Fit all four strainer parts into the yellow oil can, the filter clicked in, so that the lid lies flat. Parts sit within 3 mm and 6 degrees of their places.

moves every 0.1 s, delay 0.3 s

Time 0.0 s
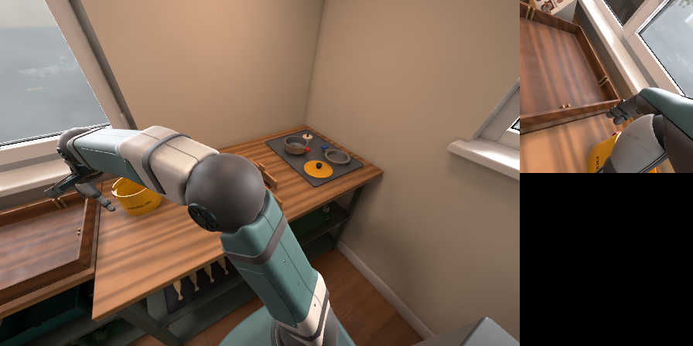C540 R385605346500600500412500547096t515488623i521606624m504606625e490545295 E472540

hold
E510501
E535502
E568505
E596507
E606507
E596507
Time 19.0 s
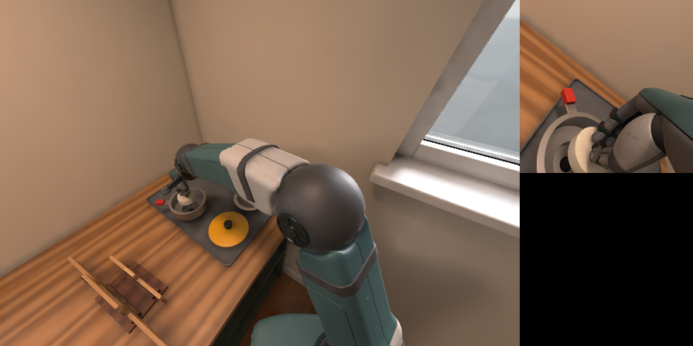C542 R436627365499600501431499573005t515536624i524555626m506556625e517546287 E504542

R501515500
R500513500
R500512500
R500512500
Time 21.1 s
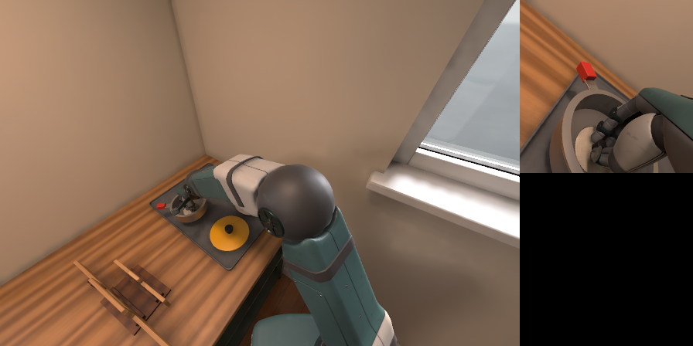C542 R436647366499600501431498573004t515537624i525555626m506556625e512551292 E504542

R500477500e500478500
R500477500e500478500
R500477500e500478499
R500479499e500478500
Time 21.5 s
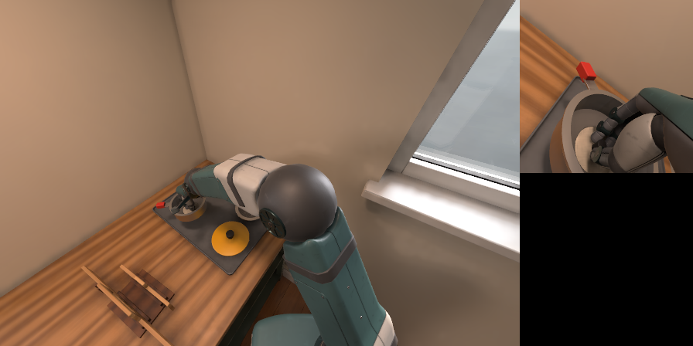C542 R436646366498600501431498573004t515537624i525555626m506556625e512551291 E504542

R500479499e500478500
R500479500e500478500
R500478500e500478500
R500479500e500478500
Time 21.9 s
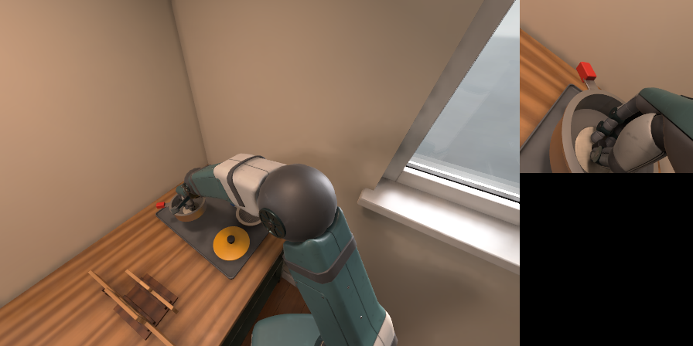C542 R436646366498600501431498573004t515537624i525555626m506556625e512551291 E504542

R500482500e499479501
R500488500e499484501
hold
hold
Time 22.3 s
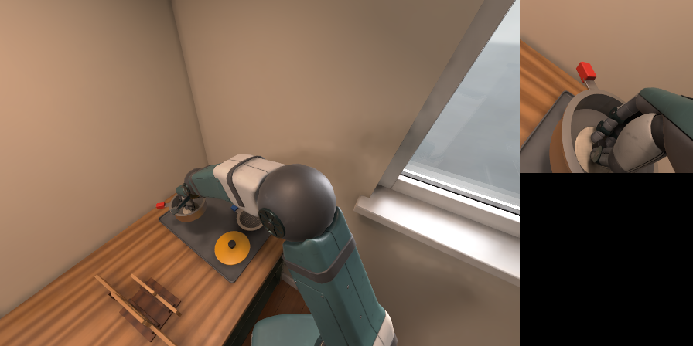C542 R436646366498600501431498573004t515537624i525555626m506556625e512551291 E504542

hold
hold
hold
hold
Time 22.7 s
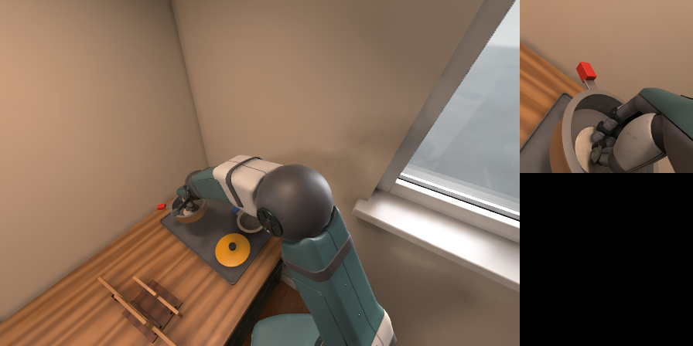C542 R436648366498600501431498573004t515537624i525555626m506556625e512550292 E504542

hold
B499500499
hold
Rt501515494
B499500500
R501499500
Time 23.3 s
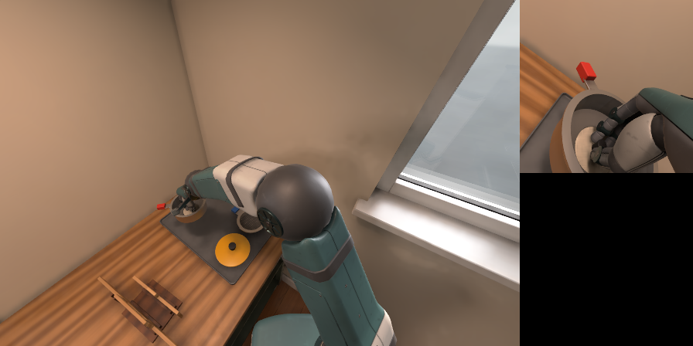C542 R436648366498600501431498573004t515537624i525555626m506556625e512550292 E504542

B498500500
hold
B498500499
B498500499
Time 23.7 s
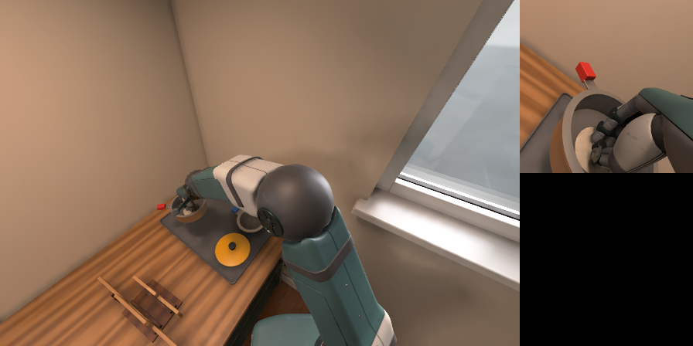C542 R436647366498600501431498573004t514537624i525555626m506556625e512550292 E504542

B497500498
B497500498
B497500498
B496500499
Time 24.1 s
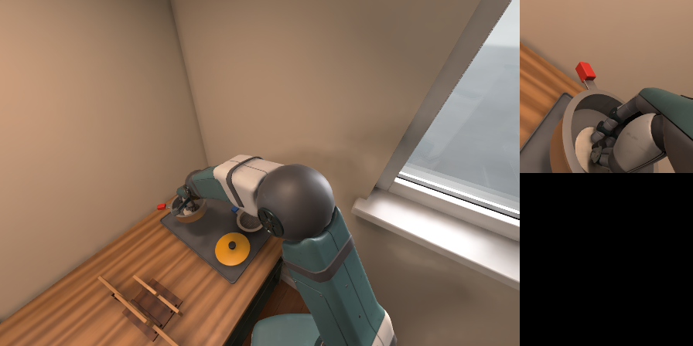C542 R436647366498600501431498573004t514537624i525555626m506556625e512550292 E504542

B496500499
B496500498
B496500498
B495500498
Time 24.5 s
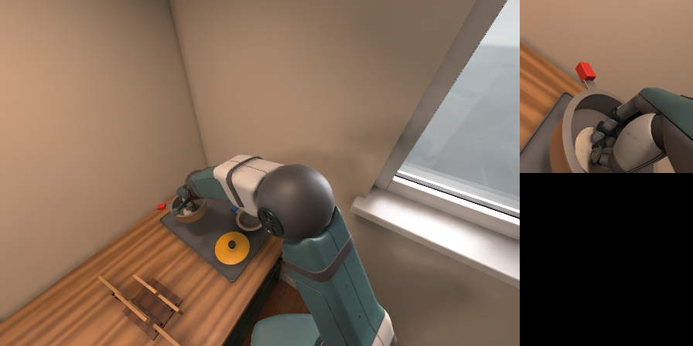C542 R436648366498600501431498573004t514537624i525555626m506556625e512550292 E504542

B495500498
B495500498
B495500498
B494500497
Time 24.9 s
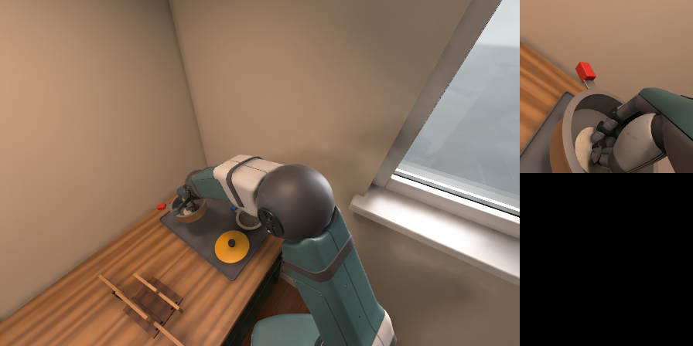C542 R436647366498600501431498573004t514537624i525555626m506556625e512550292 E504542

B494500497
B494500497
B495500498
B495500498
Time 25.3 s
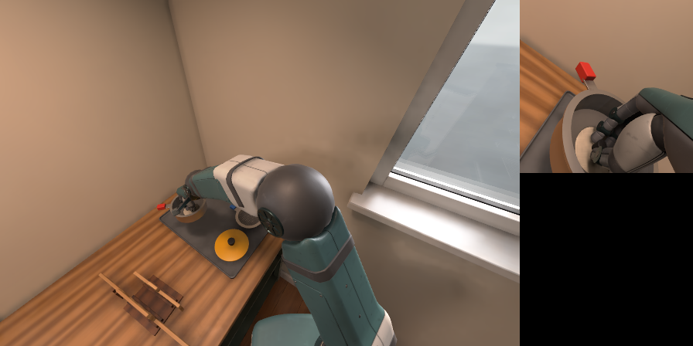C542 R436647366498600501431498573004t514537624i525555626m506556625e512550292 E504542

B494500498
B494500498
B494500497
B495500497
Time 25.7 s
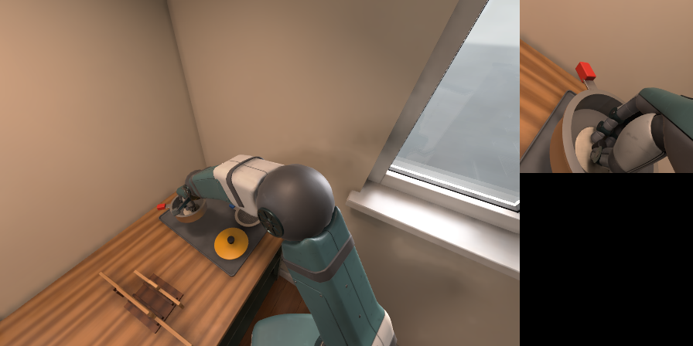C542 R436647366498600501431498573004t514537624i525555626m506556625e512550292 E504542

B494500497
B495500498
B495500498
B495500498
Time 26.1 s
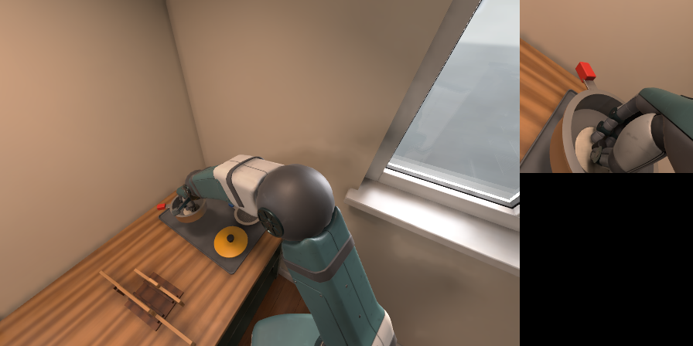C542 R436647366498600501431498573004t514537624i525555626m506556625e512550292 E504542

B495500498
B495500498
B495500498
B496500498
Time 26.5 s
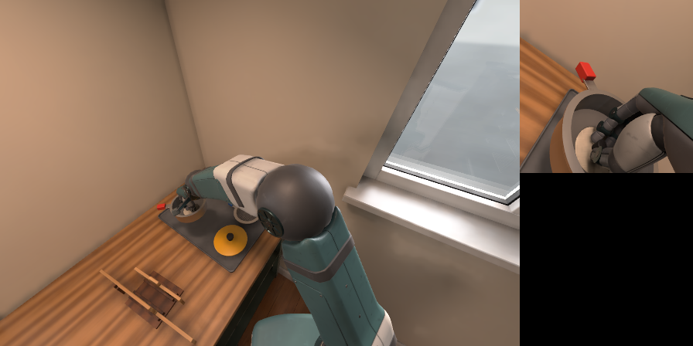C542 R436647366498600501431498573004t514537624i525555626m506556625e512550292 E504542

B496500498
B496500499
B496500499
hold
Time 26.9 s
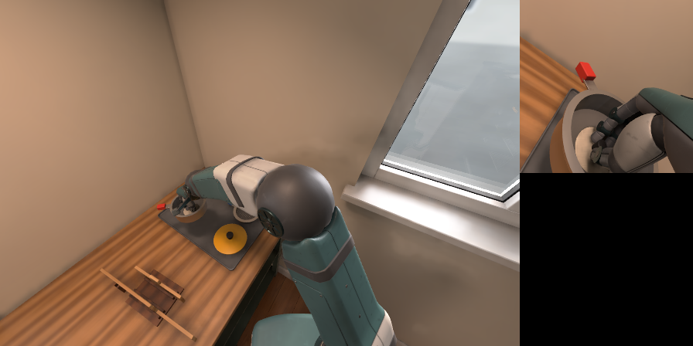C542 R436647366498600501431498573004t514537624i525555626m506556625e512550292 E504542

B498500499
B498500499
B498500499
B498500499
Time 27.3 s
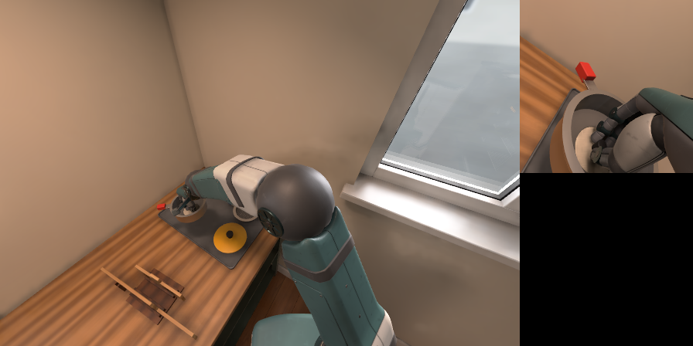C542 R436647366498600501431498573004t514537624i525555626m506556625e512550292 E504542

hold
hold
hold
hold
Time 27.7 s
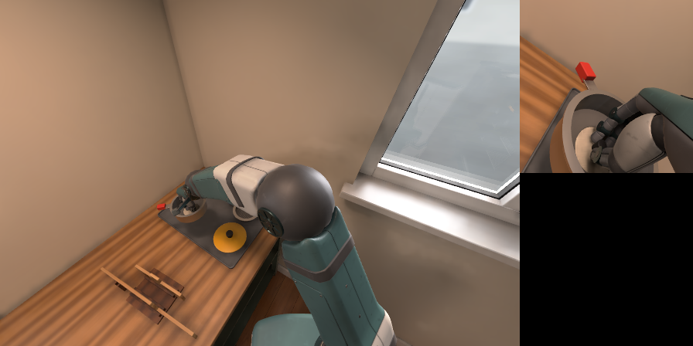C542 R436647366498600501431498573004t514537624i525555626m506556625e512550292 E504542

B499500500
hold
hold
B499500499
Rt501515495i497491496 B498500499
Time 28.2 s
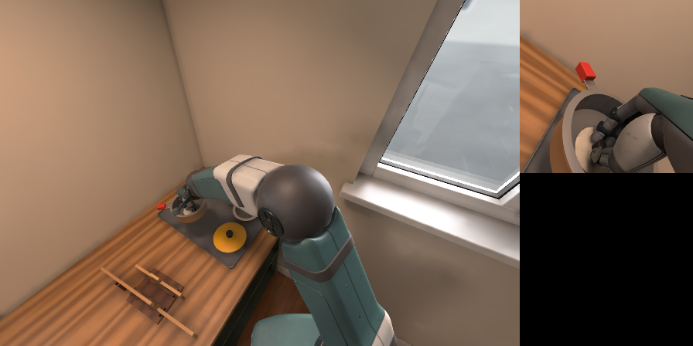C542 R436647366498600501431498573004t514537624i525555626m506556625e512550292 E504542

B497500499
B497500499
B497500498
B497500498
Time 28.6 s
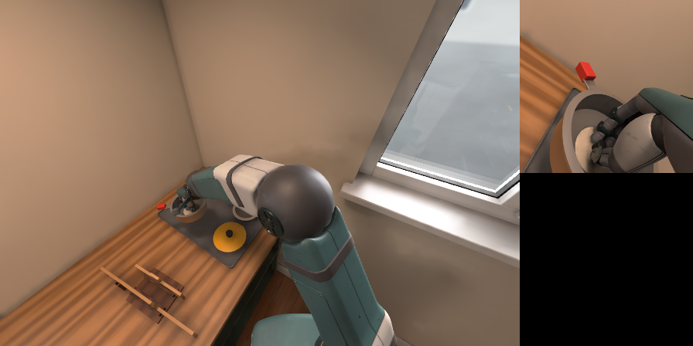C542 R436647366498600501431498573004t514537624i524555625m506556625e512550292 E504542

B496500498
B496500499
B496500498
B496500498
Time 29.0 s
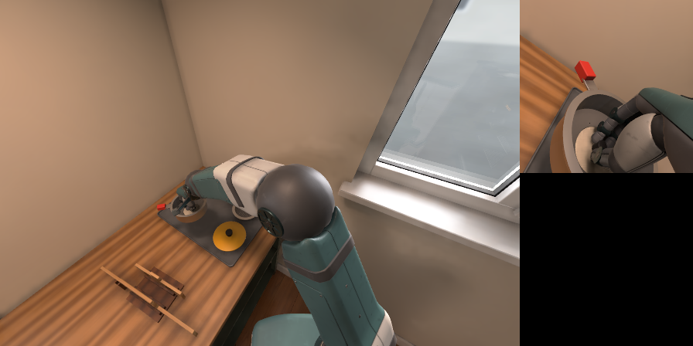C542 R436647366498600501431498573004t514536624i524555625m506556625e512550292 E504542

B495500498
B495500498
B495500498
B495500498
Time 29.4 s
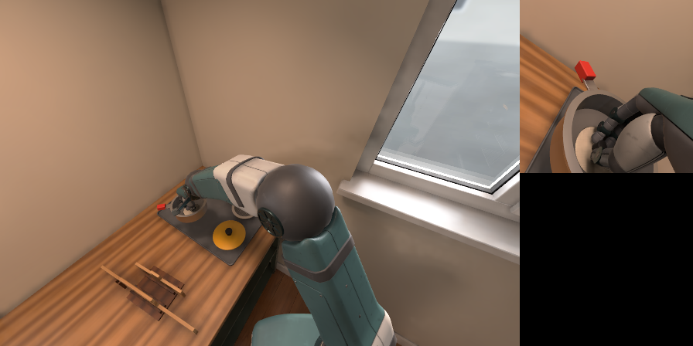C542 R436647366498600501431498573004t514536624i524555625m506556625e512550292 E504542

B494500498
B494500497
B494500497
B495500497
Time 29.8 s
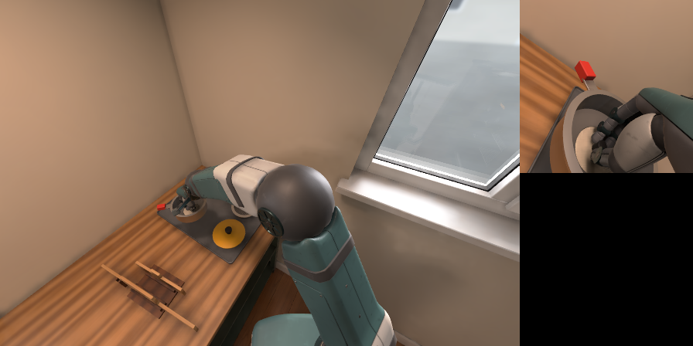C542 R436647366498600501431498573004t514536624i524555625m506556625e512550292 E504542

B494500498
B494500498
B494500498
B495500497
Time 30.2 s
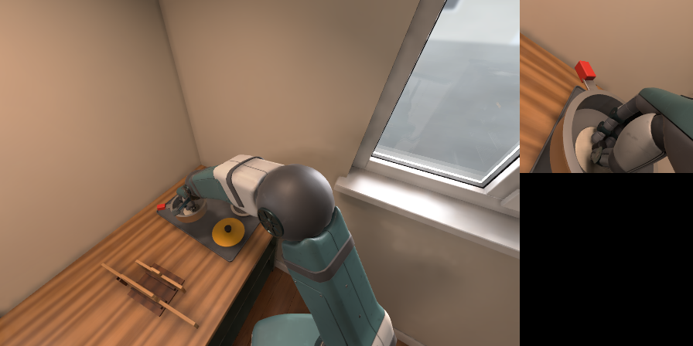C542 R436647366498600501431498573004t514536624i524555625m506556625e512550292 E504542

B495500497
B494500498
B494500498
B495500498
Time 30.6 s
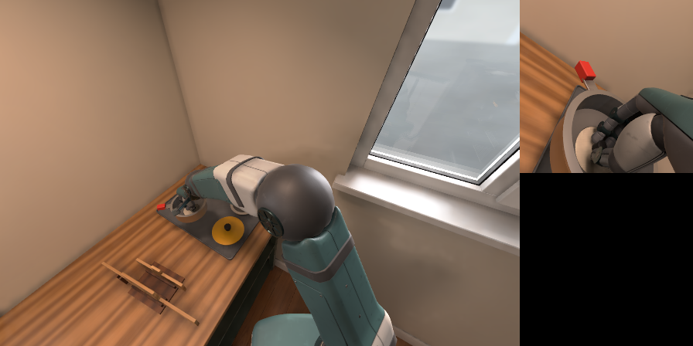C542 R436647366498600501431498573004t514536624i524555625m506556625e512550292 E504542

B495500498
B495500498
B495500498
B496500498
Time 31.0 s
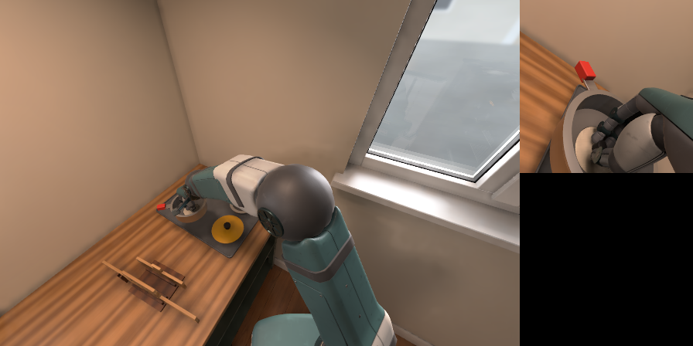C542 R436647366498600501431498573004t514536624i524555625m506556625e512550292 E504542

B496500498
B496500498
Ri498493497 B496500498
B497500499
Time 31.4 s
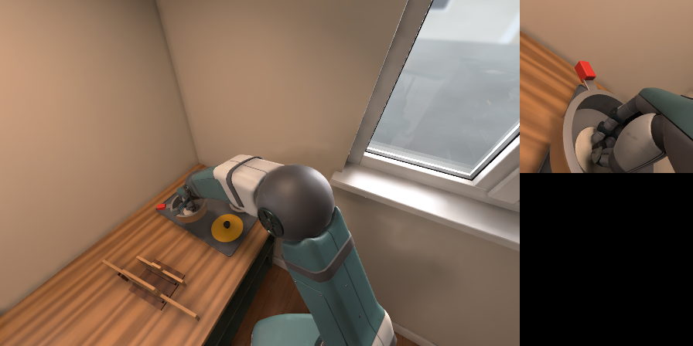C542 R436647366498600501431498573004t514536624i524555625m506556625e512550292 E504542

B497500499
hold
B498500499
B498500499
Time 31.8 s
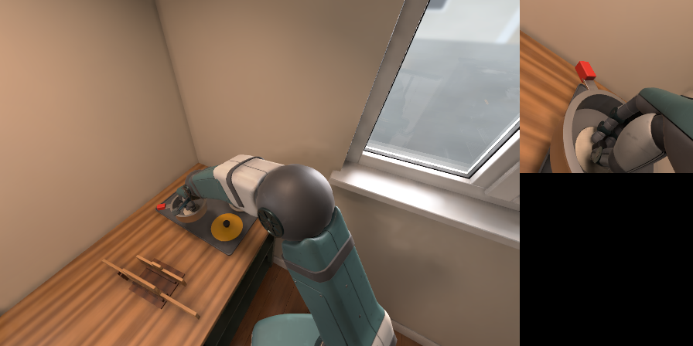C542 R436647366498600501431498573004t514536624i524555625m506556625e512550292 E504542

hold
B499500500
hold
hold
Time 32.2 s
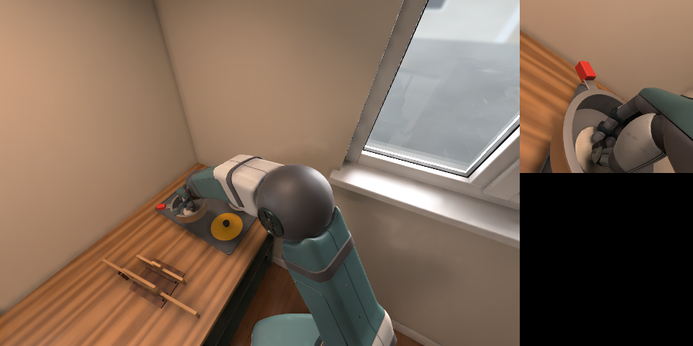C542 R436647366498600501431498573004t514537624i524555625m506556625e512550292 E504542

B499500500
hold
hold
B499500499
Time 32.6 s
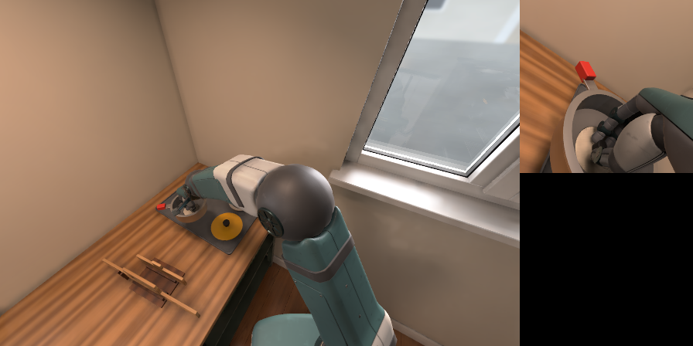C542 R436647366498600501431498573004t514537624i524555625m506556625e512550292 E504542

hold
B498500499
B497500499
B497500499
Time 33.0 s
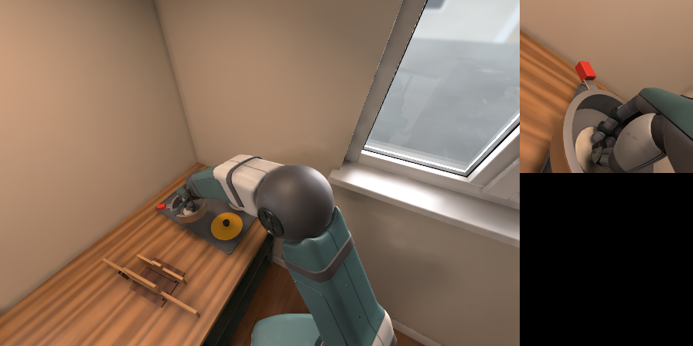C542 R436647366498600501431498573004t514537624i524555625m506556625e512550292 E504542

B497500498
B497500498
B496500498
B496500499
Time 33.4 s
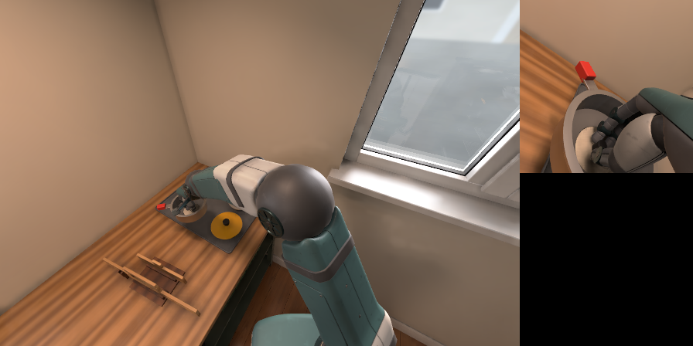C542 R436647366498600501431498573004t514537624i524555625m506556625e512550292 E504542

B496500498
B496500498
B495500498
B495500498
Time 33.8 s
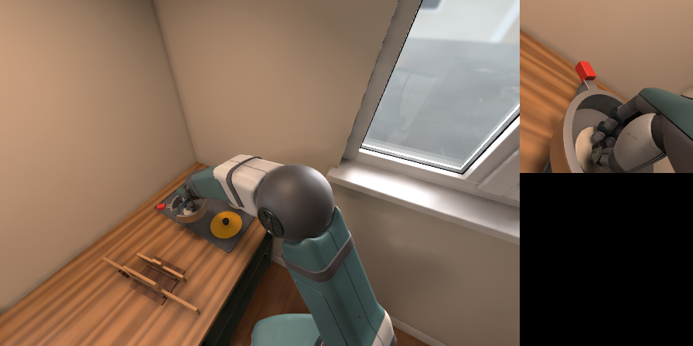C542 R436647366498600501431498573004t514537624i524555625m506556625e512550292 E504542

B495500498
B495500498
B494500498
B494500497
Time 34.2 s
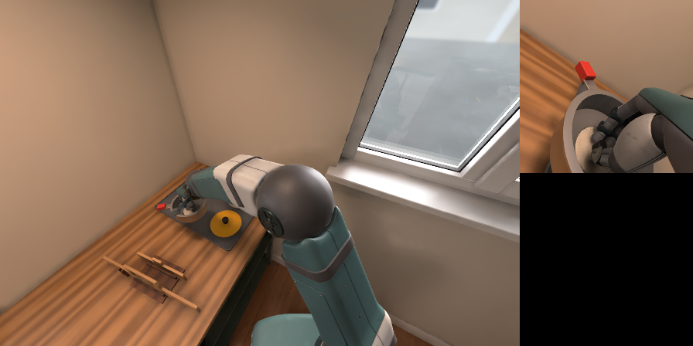C542 R436647366498600501431498573004t514537624i524555625m506556625e512550292 E504542

B494500497
B495500497
B495500498
B494500498
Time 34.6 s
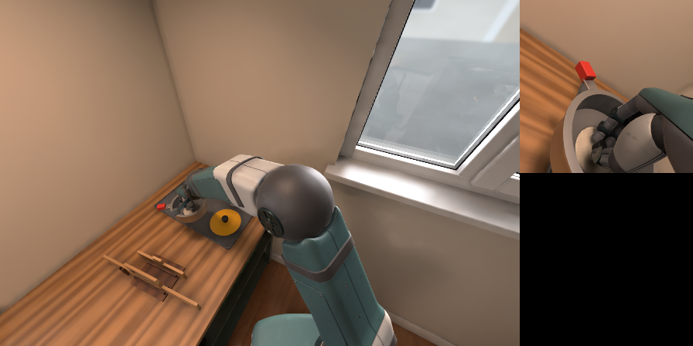C542 R436647366498600501431498573004t514537624i524555625m506556625e512550292 E504542

B494500498
B494500497
B494500497
B494500497
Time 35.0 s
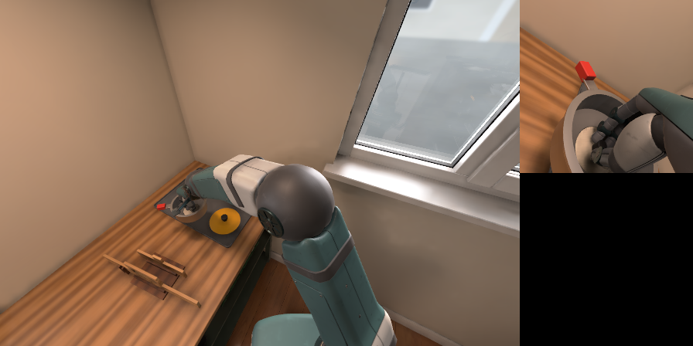C542 R436647366498600501431498573004t514537624i524555625m506556625e512550292 E504542

B495500498
B495500498
B495500498
B495500498
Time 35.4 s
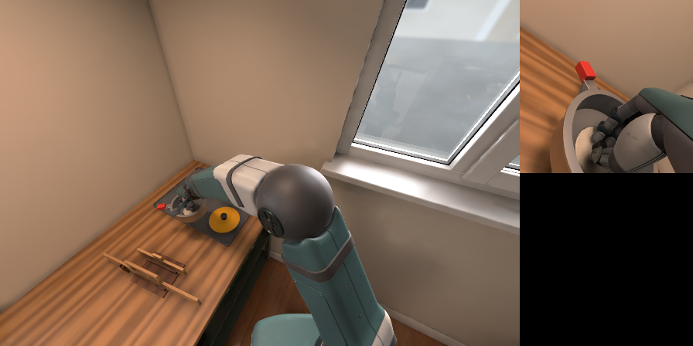C542 R436647366498600501431498573004t514537624i524555625m506556625e512550292 E504542

B495500498
B496500498
B496500498
B496500499
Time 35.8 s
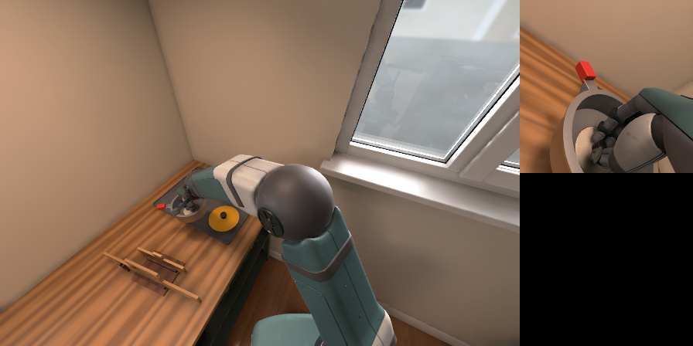C542 R436647366498600501431498573004t514537624i524555625m506556625e512550292 E504542

B496500499
B497500499
B497500499
B497500499
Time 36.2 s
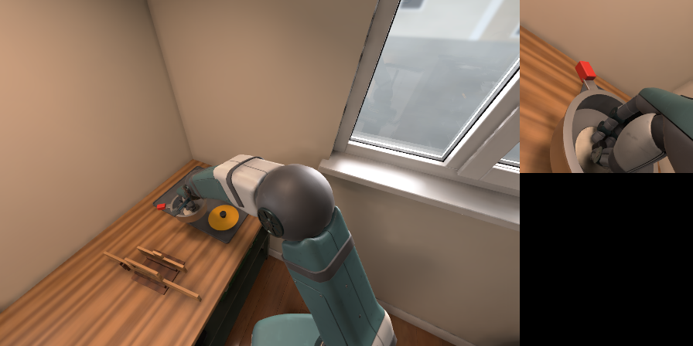C542 R436647366498600501431498573004t514537624i524555625m506556625e512550292 E504542

hold
B498500499
hold
hold
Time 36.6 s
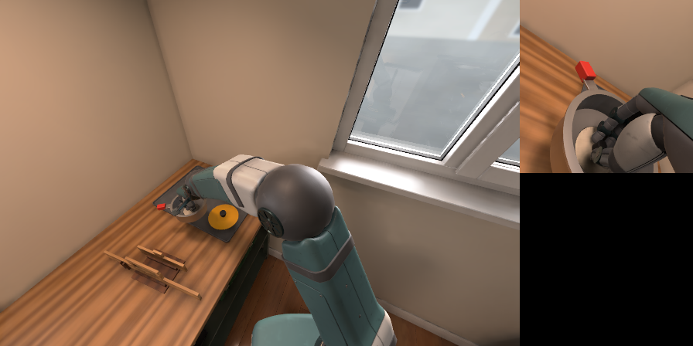C542 R436647366498600501431498573004t514537624i524555625m506556625e512550292 E504542

hold
hold
Rt502516495i499493498m500490496
hold
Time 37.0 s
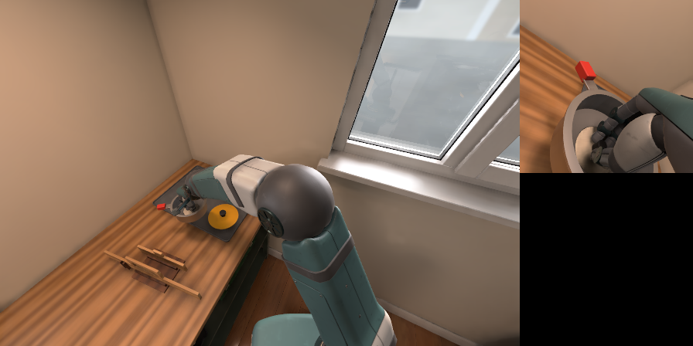C542 R436647366498600501431498573004t514537624i524555625m506556625e512550292 E504542

B499500499
hold
hold
B499500500
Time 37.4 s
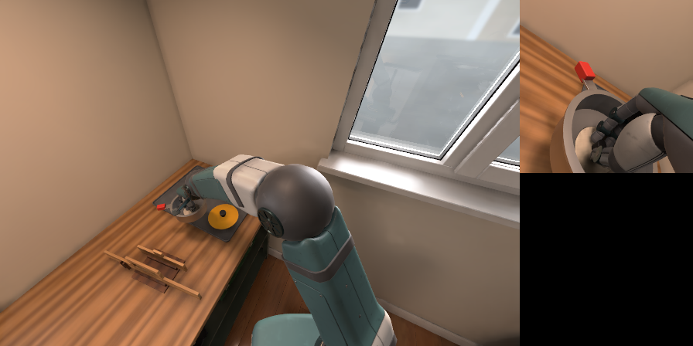C542 R436647366498600501431498573004t514537624i525555626m506556626e512550292 E504542

B498500499
B498500499
B497500499
hold
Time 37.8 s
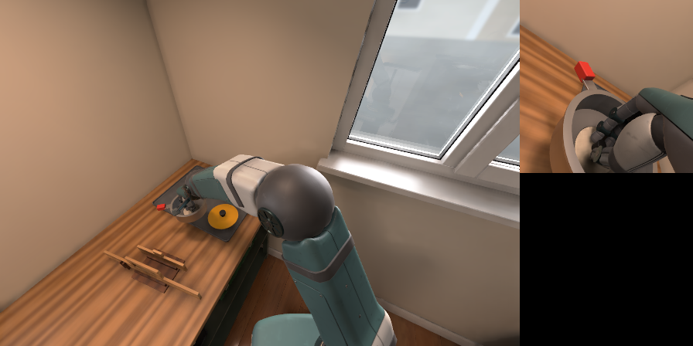C542 R436647366498600501431498573004t514537624i525555626m506556626e512550292 E504542

B497500499
B497500498
B496500498
B496500498
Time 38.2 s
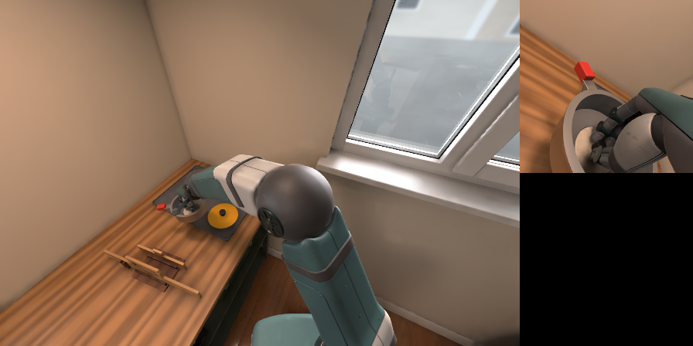C542 R436647366498600501431498573004t514537624i525555626m506556626e512550292 E504542

B495500498
B495500498
B495500498
Rt502515494m499490494 B495500498
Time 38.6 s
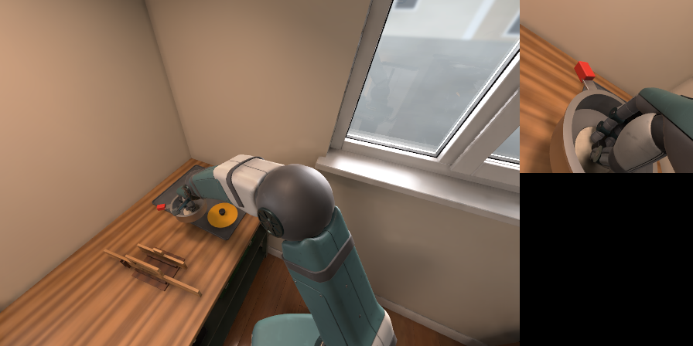C542 R436647366498600501431498573004t514537624i525555626m506556626e512550292 E504542

B495500498
B495500498
B495500498
B495500497
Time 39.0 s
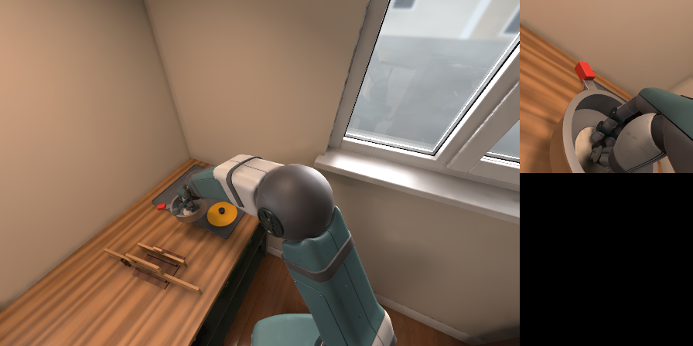C542 R436647366498600501431498573004t514537624i525555626m505556625e512550292 E504542

B494500497
B494500497
B494500498
B495500498
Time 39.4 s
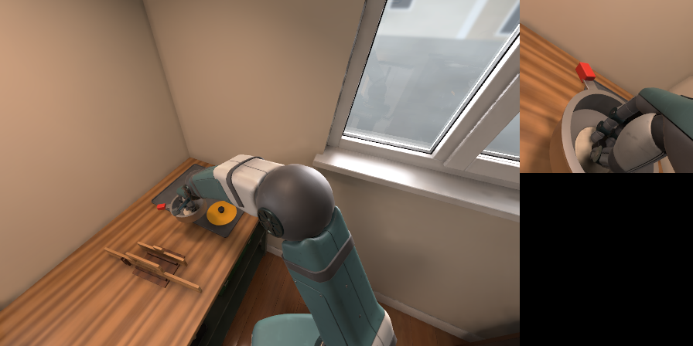C542 R436647366498600501431498573003t515537624i525555626m505555625e512550292 E504542

B494500498
B494500497
Rm501492496 B494500497
B495500498
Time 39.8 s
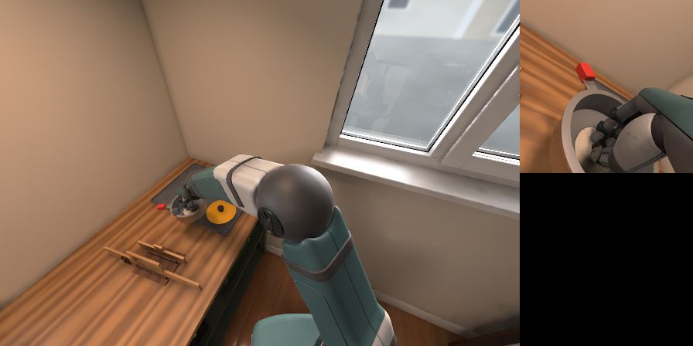C542 R436647366498600501431498573003t515537624i525555626m505555625e512550292 E504542

B495500498
B495500498
B495500498
B495500498
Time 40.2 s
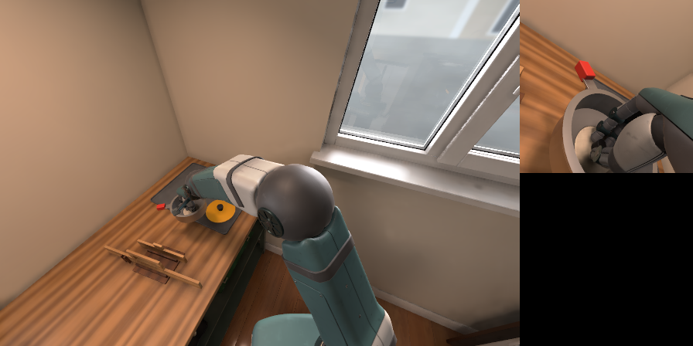C542 R436647366498600501431498573003t515537624i525555626m506555625e512550292 E504542

B495500498
B495500498
B496500498
B496500498
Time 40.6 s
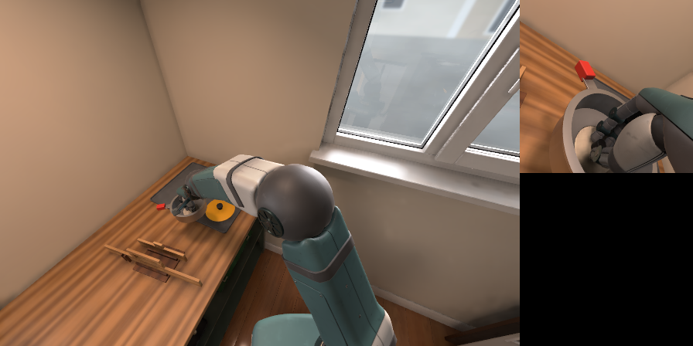C542 R436647366498600501431498573004t515537624i525555626m506555625e512550292 E504542

B497500498
B497500499
B497500499
B497500499
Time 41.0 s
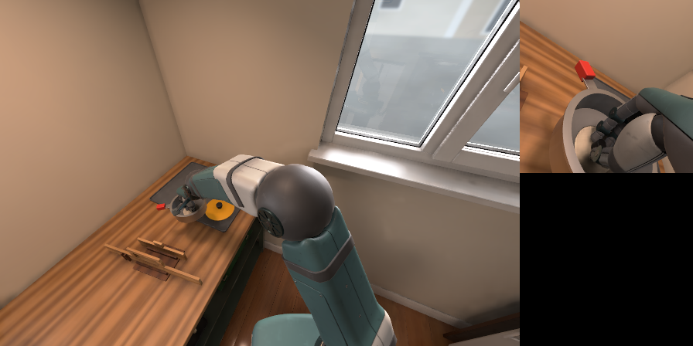C542 R436647366498600501431498573004t515537624i525555626m506555625e512550292 E504542

B498500499
B498500499
hold
hold
